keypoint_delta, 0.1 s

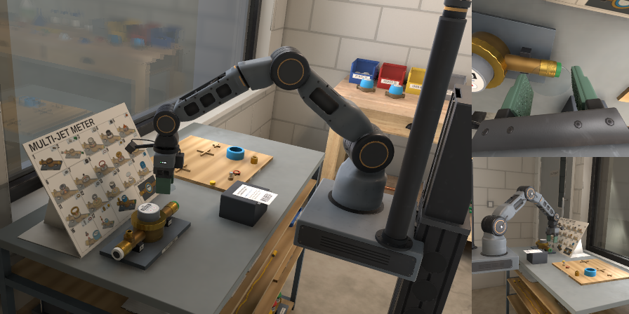R -140 583 1160, 0 100 0, 0 0 100, 56. Base. Camera 694, 4 38 92, 100 -10 0

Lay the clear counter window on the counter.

R488490447507499504493500494 B500500500
